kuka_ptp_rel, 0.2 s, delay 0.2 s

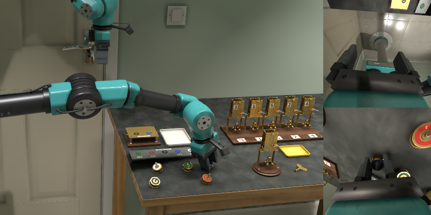R joints -9 81 32 -18 54 64, 909 -104 30, 29 13 -95, -70 -65 -30, 31. L joints -18 21 109 -22 59 31, 545 194 301, 0 0 -100, 0 -100 0, 94. Camera 510 -1675 936, 13 90 -41, 99 -11 6

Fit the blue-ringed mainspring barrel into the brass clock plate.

R: PTP_REL {A1 -1.90, A2 -1.49, A3 3.91, A4 -8.24, A5 1.23, A6 5.29}
R: GRIP(0.0)
